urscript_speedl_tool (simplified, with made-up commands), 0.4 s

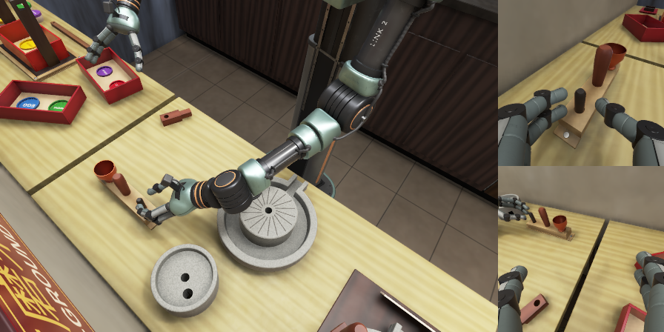R -359 510 717, -21 57 -79, -97 0 25, 126, tips 0 -75 146, 12 74 147, -12 74 147. L -220 631 344, -87 47 15, 17 0 98, 33, tips 0 26 146, 12 -24 147, -12 -24 147. Base. Camera 1491, 3 81 58, 100 -4 0

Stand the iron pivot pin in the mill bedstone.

right: speedl(in_tool([0.000, 0.000, 0.000, 0.00, 0.00, 0.00]), a=5)
right: rq_move(0)
right: set_thumb([0.000, 0.000, 0.000])
right: set_index([0.000, 0.000, 0.000])
right: set_middle([0.000, 0.000, 0.000])
left: speedl(in_tool([-0.012, -0.001, 0.051, 0.00, 0.00, 0.00]), a=5)
left: rq_move(219)
left: set_thumb([0.000, -0.016, 0.000])
left: set_index([0.000, 0.015, 0.000])
left: set_middle([0.000, 0.015, 0.000])
set_base([0.000, 0.000, 0.000])
